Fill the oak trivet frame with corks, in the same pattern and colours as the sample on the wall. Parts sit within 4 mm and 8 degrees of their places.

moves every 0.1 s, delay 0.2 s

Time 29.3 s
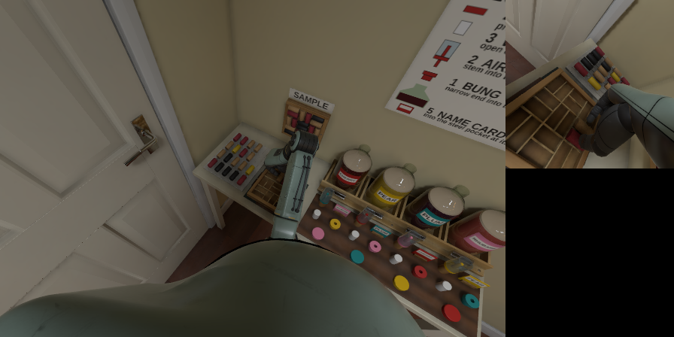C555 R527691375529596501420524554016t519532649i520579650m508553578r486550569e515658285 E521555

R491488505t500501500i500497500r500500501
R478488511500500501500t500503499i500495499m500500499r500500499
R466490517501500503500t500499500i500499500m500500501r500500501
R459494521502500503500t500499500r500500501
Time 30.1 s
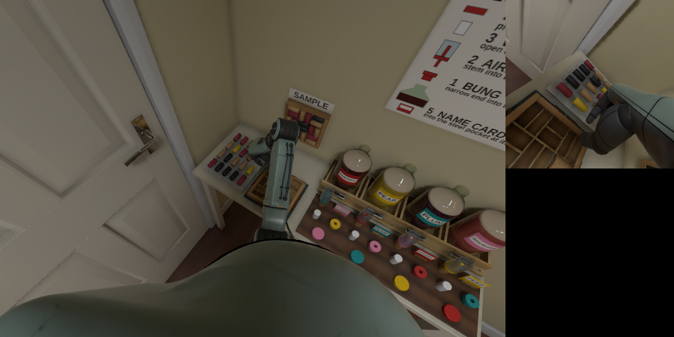C555 R509684385526597503419520555010t520536648i521577650m508553590r487548580e510655292 E521555

R456500521503500503500
R457500522502500503500
R457500522503500503500
R458503521503500503500
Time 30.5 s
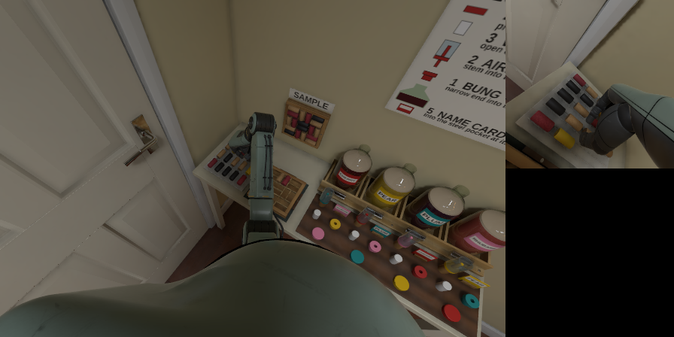C555 R489684395522597505418515555011t520535648i521577650m508553590r487548580e503652298 E521555

R460506520502500503500
R467508517502500503500
R475510512502500503500
R485508507502500502500
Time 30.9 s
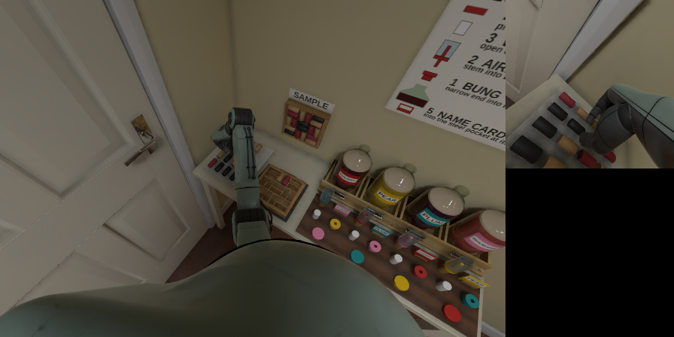C555 R470685404519598507418511556011t520535648i521577650m508553590r487548580e496647305 E521555

R494505503
R499502501
R500501501
hold
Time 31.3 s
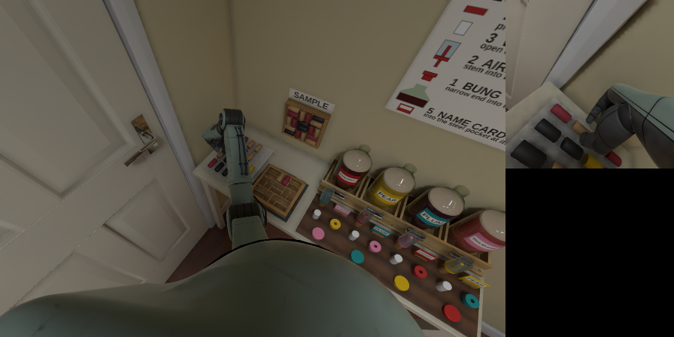C555 R463689408516598509418509556011t520535648i521577650m508553590r487548580e493645307 E521555

R500500500
hold
hold
R500506500
R500513500500501500500
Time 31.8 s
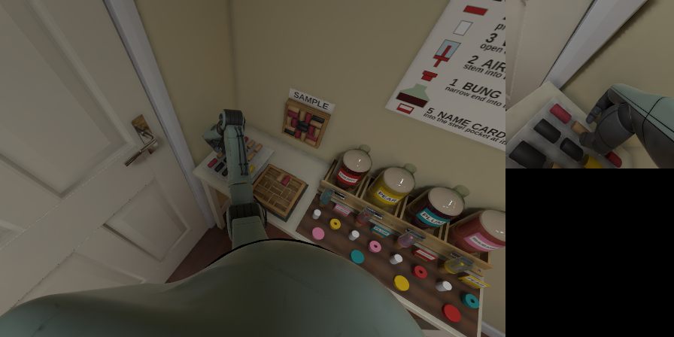C555 R462689408516598509418508556011t520535648i521577650m508553590r487548580e493645307 E521555

R500514500
R500510500
hold
R500501500
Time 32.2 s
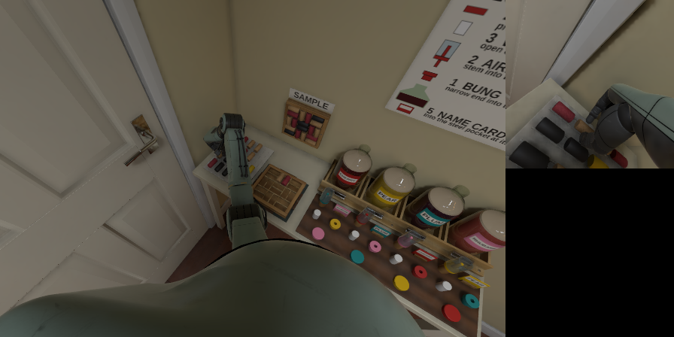C555 R462694408516598509418508557011t520535648i521577650m508553590r487548580e493646306 E521555

hold
hold
R500501500t500501500i500499500
Rt500504500i500495500
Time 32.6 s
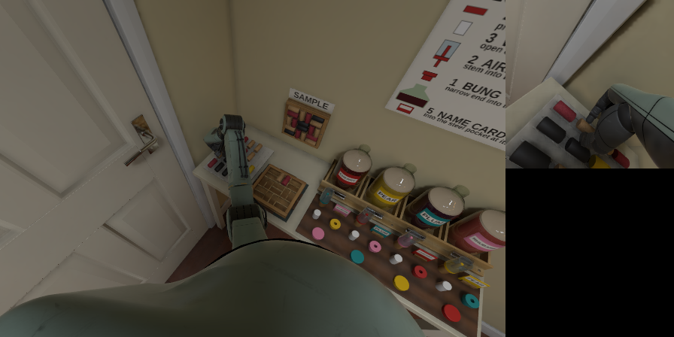C555 R462694408516598509418508557011t520535648i521577650m508553590r487548580e493646306 E521555

hold
Rt500499500i501495500
Rt500503499i500497499m500500499
Rt500507498i501494498m500500497r500500497
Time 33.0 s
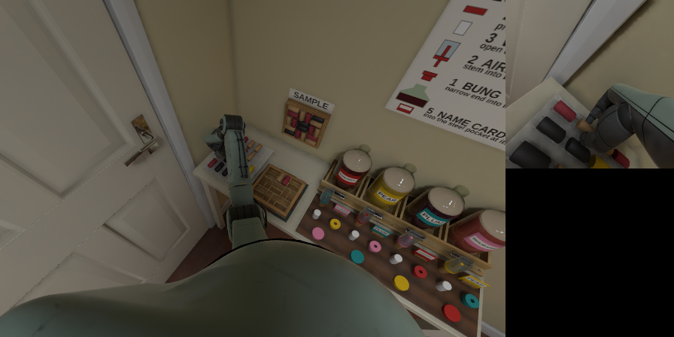C555 R462695408516598509418508557008t520536649i521575651m508553590r487548580e493646306 E521555

R500496499t501509498i501494498m500499496r500500496
R501490499t501509498i501493498m500500496
R504484499501502500500m500500496r500500496
R509481497502507500500m500500496
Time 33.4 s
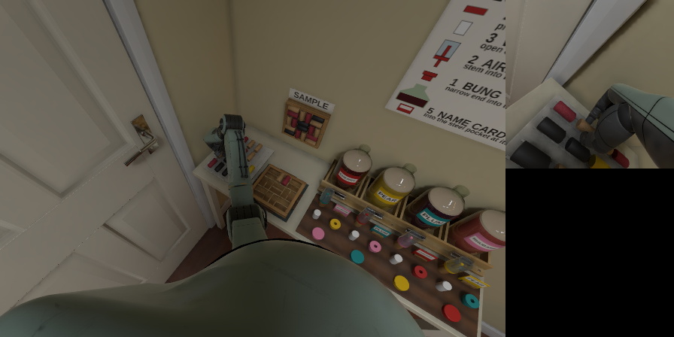C555 R462693408516598509418508557007t519537648i521573650m508552587r487548577e493646306 E521555

R520481491503516501500m500500496r500500497
R531484486504523501500m500500496r500501497
R537491484505527501500
R539497484506529501500m500500496r500501497
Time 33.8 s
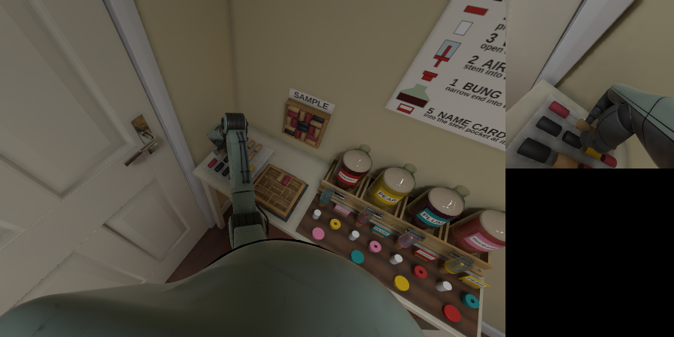C555 R469685405517598510429505570007t519537648i521573650m508553582r487548573e495649301 E521555

R539500484506530500500
R539501484505530500500m500500497r500501497
R539501483505529500500m500501498
R539501483506529500500
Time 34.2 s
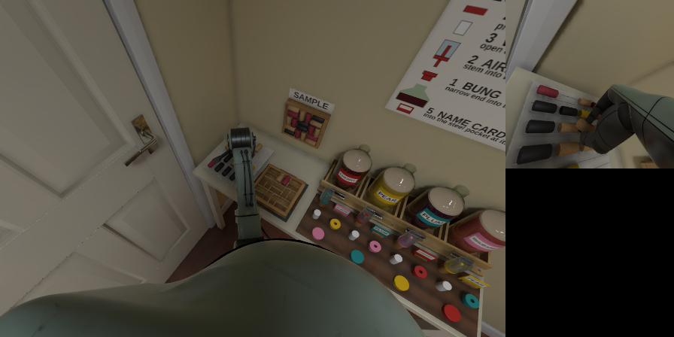C555 R486684398519597511466496594007t519537648i521573650m508553578r487550570e498658287 E521555

R539500484506530500500r500502499
R539500484506530500500
R538501484506529500500
R536502485505528500500
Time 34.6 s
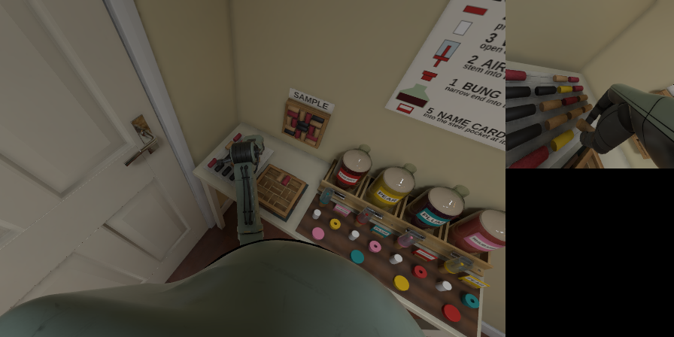C555 R503684391522597510510487599008t519537648i521573650m508554576r487551568e500662276 E521555

R532503487504524500500
R526506490503520499500
R516510494502513499500
R508512497501507499500
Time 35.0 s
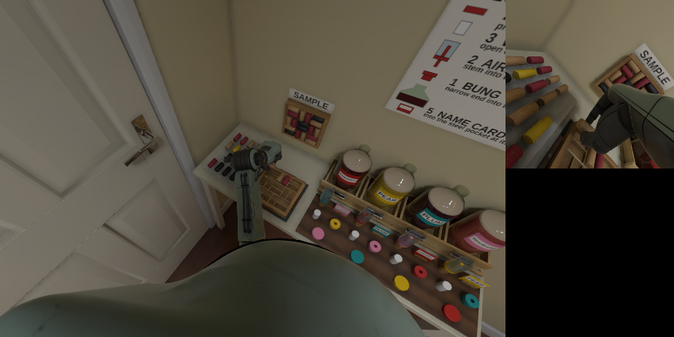C555 R518685384524597509546481586008t519537648i521573650m508554576r487552567e500664271 E521555

R504512498
R501511499
R500507500
R500504500
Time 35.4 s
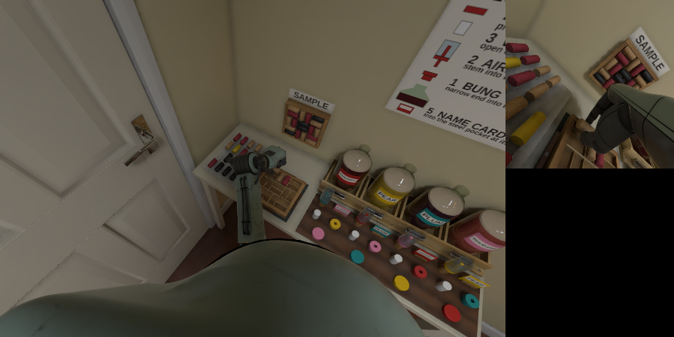C555 R521690383526596508554479581008t519537648i521573650m508554576r486552567e501664269 E521555

hold
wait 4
R500501500t501504499i501497499
R500502500t499500500i500499500
R500503500t500499500i500501500
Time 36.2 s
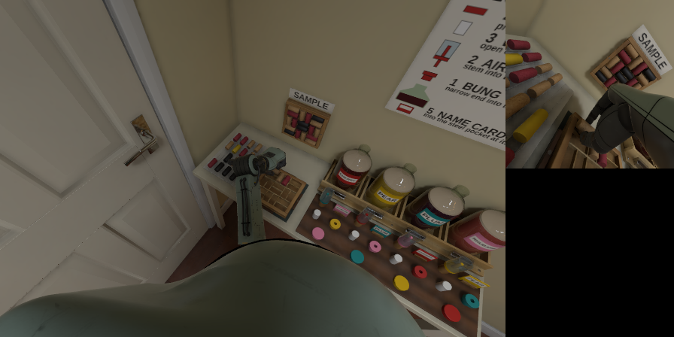C555 R521691383526596508554479581008t519537648i521573650m508554576r487552567e501664268 E521555

Rt500499500
Rt501499500i500501500
Rt500499500i499501500
Rt500497500i499503500
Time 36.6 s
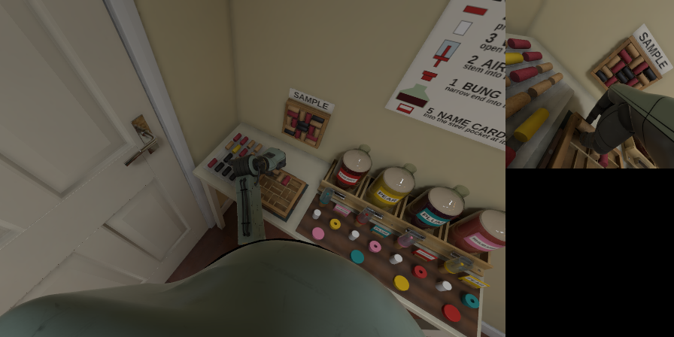C555 R521692383526596508554479581010t519535649i521575650m508554576r487552567e501664268 E521555

Rt500498500i499504500
Rt500499500
Rt500501500
Rt500503500i500499500m500499514r500496512
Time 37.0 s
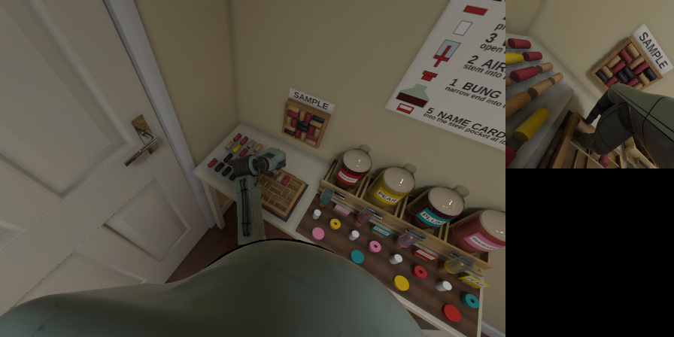C555 R521692383526596508554479581013t519533649i521577650m508554576r487552567e501664268 E521555

R500496500t500504499i500496499m500499513
R499492501t500501500i500498500
R497488504499498500500
R494486508498493500500
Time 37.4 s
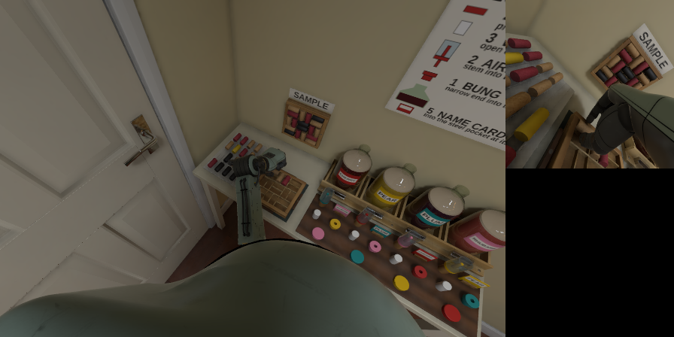C555 R521692383526596508554479581011t519535649i520578650m508552586r487548576e501664268 E521555

R485486518497484500500
R477487527495476499500
R474492532494472499500
R473497534494470499500
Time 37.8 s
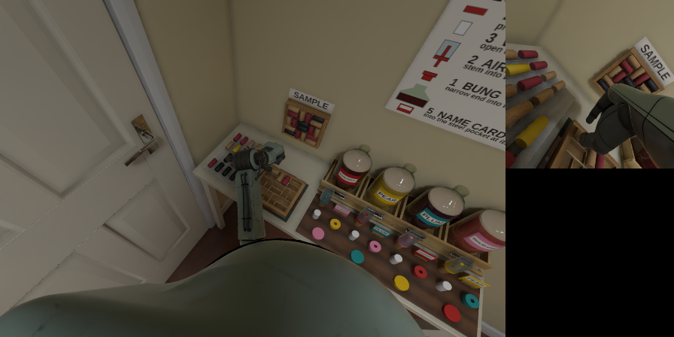C555 R518686387525596508544481588011t519535649i521577650m508553589r487548579e500663273 E521555

R472499535495469500500
R472500535495469500500
R472500534494469500500
R472500534494470500500
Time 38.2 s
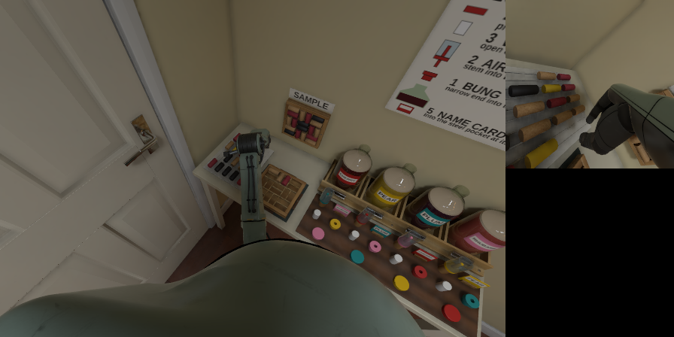C555 R506684402523597510501490600011t519535649i521577650m508553589r487548579e501659285 E521555

R474499533495471500500
R475499531495472500500
R478501527496476500500
R482503523497480501500
